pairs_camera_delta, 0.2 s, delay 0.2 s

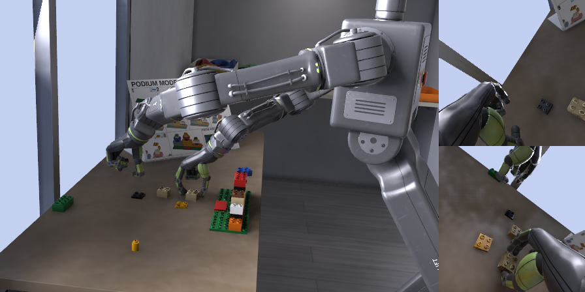R -77 132 1468, -6 96 26, -97 -12 23, 40, tips 15 19 124, 23 74 125, 6 74 125, -10 40 66, -21 39 59. L -252 80 1387, -7 96 28, 80 22 -56, 28, tips 16 -17 107, 16 -77 108, 6 -43 74, -10 -41 66, -21 -39 60. Base. Camera 1293, 6 -96 -27

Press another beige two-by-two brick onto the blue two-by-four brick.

R: position x=+0 y=+1 z=+1 grip=-15 thumb thumb_x=+0 thumb_y=+8 thumb_z=+0 index index_x=+0 index_y=-7 index_z=+0 middle middle_x=+0 middle_y=-8 middle_z=+0 ring ring_x=+0 ring_y=+0 ring_z=+0 little little_x=+0 little_y=+0 little_z=-1 | L: position x=+0 y=+0 z=+0 rotation rx=-0.1 ry=+0.0 rz=+0.0 grip=+1 thumb thumb_x=+0 thumb_y=+0 thumb_z=+0 index index_x=+0 index_y=+0 index_z=-1 middle middle_x=+0 middle_y=+0 middle_z=+0 ring ring_x=+0 ring_y=+0 ring_z=+0 little little_x=+1 little_y=+0 little_z=+0
